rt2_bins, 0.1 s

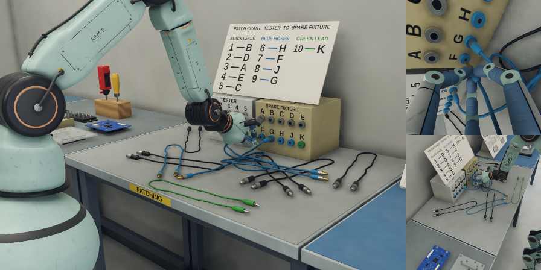R 624 -36 56, 87 7 -49, -50 17 -85, 7, tips 0 -12 145, 11 3 144, -11 3 144. Base. Camera -370 -846 415, 67 69 -26, 71 -70 -4

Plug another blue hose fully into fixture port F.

0 130 128 128 127 127 127 255 128 128 129 128 128 128 128 128 128 128 128 128
